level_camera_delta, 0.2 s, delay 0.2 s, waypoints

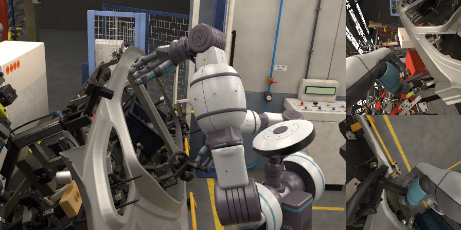R 194 991 1873, -60 67 -44, 62 73 27, 20, tips 16 34 153, 30 74 155, 6 74 155. L -90 299 1135, -82 56 -15, 21 5 -98, 50, tips 22 -23 153, 30 -93 154, 6 -93 155. Camera 2211, 2 35 94, 100 -5 0

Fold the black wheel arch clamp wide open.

R519481513501502501519t504492501i499516499m500513499 L501500499500500500499t501501500i500499500m500499500
